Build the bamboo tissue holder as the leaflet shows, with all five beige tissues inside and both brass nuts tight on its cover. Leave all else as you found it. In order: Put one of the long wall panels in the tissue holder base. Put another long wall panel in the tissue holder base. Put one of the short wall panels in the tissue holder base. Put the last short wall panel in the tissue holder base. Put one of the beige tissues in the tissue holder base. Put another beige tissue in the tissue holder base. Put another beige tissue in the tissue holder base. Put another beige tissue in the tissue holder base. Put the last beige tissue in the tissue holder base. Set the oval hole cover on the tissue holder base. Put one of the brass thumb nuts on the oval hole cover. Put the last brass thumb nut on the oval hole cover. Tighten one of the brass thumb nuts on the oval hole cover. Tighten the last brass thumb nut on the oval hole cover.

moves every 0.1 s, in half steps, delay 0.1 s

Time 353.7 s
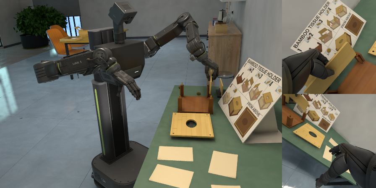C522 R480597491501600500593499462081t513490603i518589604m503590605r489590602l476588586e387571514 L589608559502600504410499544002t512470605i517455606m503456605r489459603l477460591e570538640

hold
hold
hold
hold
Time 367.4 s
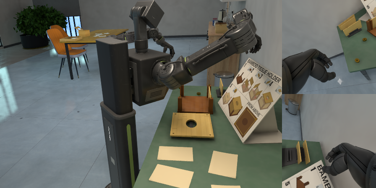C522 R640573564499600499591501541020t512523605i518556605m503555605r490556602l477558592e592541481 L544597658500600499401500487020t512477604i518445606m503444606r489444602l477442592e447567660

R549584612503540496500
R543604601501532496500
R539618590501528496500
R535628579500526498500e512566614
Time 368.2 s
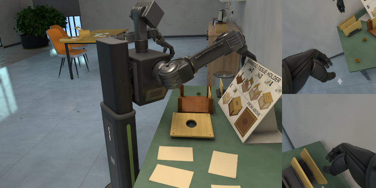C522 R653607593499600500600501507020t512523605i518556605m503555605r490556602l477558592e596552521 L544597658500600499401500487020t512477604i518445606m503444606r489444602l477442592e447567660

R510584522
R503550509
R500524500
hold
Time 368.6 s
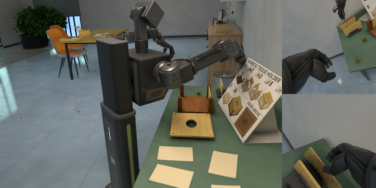C522 R654620598500600499600500502020t512523605i518556605m503555605r490556602l477558592e596563530 L544597658500600499401500487020t512477604i518445606m503444606r489444602l477442592e447567660

hold
hold
hold
R503500480502502498500
R508502469502504498500
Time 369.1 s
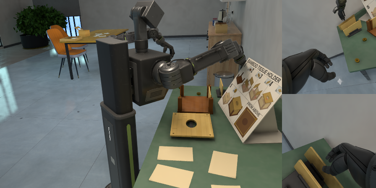C522 R655621598500600500600500501020t512523605i518556605m503555605r490556602l477558592e596563530 L544597658500600499401500487020t512477604i518445606m503444606r489444602l477442592e447567660

R508500467
R504500478
R500498488500502500500
R499500496
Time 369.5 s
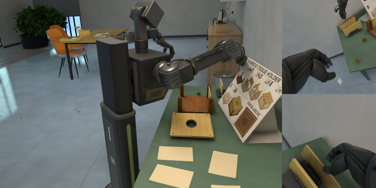C522 R656621594501600501600499500020t512523605i518556605m503555605r490556602l477558592e597562526 L544597658500600499401500487020t512477604i518445606m503444606r489444602l477442592e447567660

hold
hold
R499510496
R499522496500500502500
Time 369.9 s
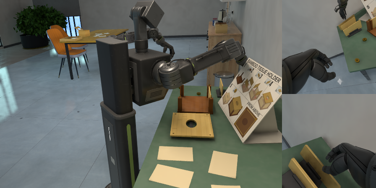C522 R656621594501600500600499499020t512523605i518556605m503555605r490556602l477558592e597562526 L544597658500600499401500487020t512477604i518445606m503444606r489444602l477442592e447567660

R499542496
R498556498e508546503
R498558498
R498550498
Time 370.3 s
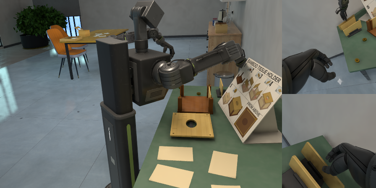C522 R656626594500600500600500499020t512523605i518556605m503555605r490556602l477558592e598566527 L544597658500600499401500487020t512477604i518445606m503444606r489444602l477442592e447567660

R499532496
hold
hold
Rt500504500i500497500m500497500r500497500l500497500
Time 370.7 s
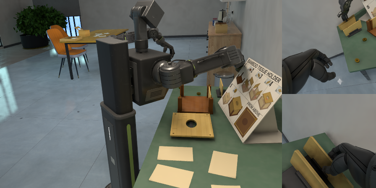C522 R656633593500600500600500499020t512523605i518556605m503555605r490556602l477558592e599570527 L544597658500600499401500487020t512477604i518445606m503444606r489444602l477442592e447567660

Rt500506500i500495500m500495500r500495500l500495500
Rt500506500i500495500r500495500l500495500
Rt500506500i500495500m500495500r500494500l500495500
Rt500505500i500495500m500495500r500495500l500495500
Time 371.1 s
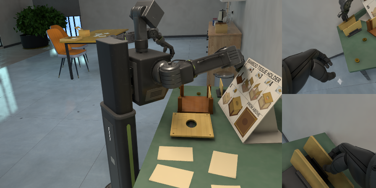C522 R656633593500600500600500499011t512528605i518552605m503551605r490552602l477554592e599570527 L544597658500600499401500487020t512477604i518445606m503444606r489444602l477442592e447567660

Rt500505500i500495500m500495500r500494500l500495500
Rt500501500i500496500m500495500r500494500l500495500
Ri500500499m500495500r500495500l500495500
Rt500507497i500496498m500500499r500496500l500495500
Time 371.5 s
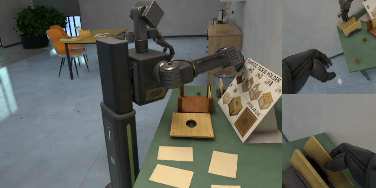C522 R656633593500600500600500499004t513531605i518548606m503546606r489545603l476548592e599570527 L544597658500600499401500487020t512477604i518445606m503444606r489444602l477442592e447567660

Rt501513496i500495498m500500499
Rt501516494i499493498m500499498
Rt501514495r500497499
Ri499492497m500497498r501496498
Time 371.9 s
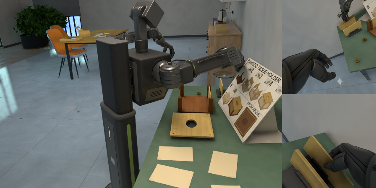C522 R656633593500600500600500499002t513532605i518548606m503546605r489543603l476543592e599570527 L544597658500600499401500487020t512477604i518445606m503444606r489444602l477442592e447567660

hold
hold
hold
hold
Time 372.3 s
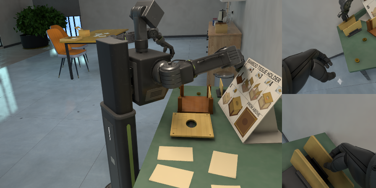C522 R656633593500600500600500499001t513532605i517548605m503545605r490542603l476543592e599570527 L544597658500600499401500487020t512477604i518445606m503444606r489444602l477442592e447567660

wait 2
R501478496
R501456496
R499422496
R498396498
R498378498e488444500
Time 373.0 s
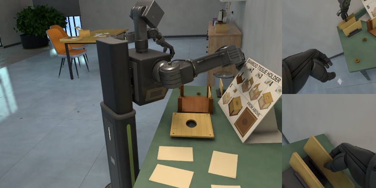C522 R656628593500600500600500499002t513533605i517548605m503545605r490542602l476543592e599568526 L544597658500600499401500487020t512477604i518445606m503444606r489444602l477442592e447567660

R498374498
R496388497
R496410497t499513496m501498500r500498499
R498442498
